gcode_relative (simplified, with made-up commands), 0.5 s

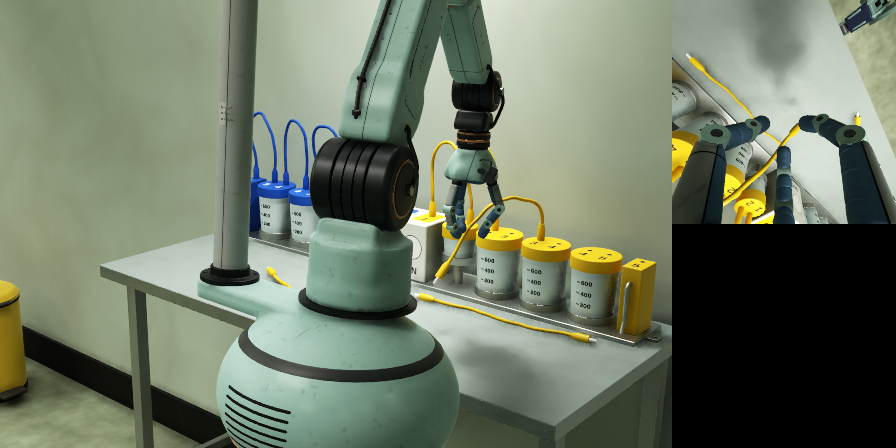R 421 116 207, -6 -1 -100, -42 91 1, 39, tips 0 -27 147, 24 14 147, -24 14 147. Base. Camera -970 -802 676, 72 64 -27, 67 -75 0

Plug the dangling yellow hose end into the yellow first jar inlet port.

G91 G1 X-2.1 Y20.2 Z-11.1 A0.3 B-0.4 C-8.1 S38.9
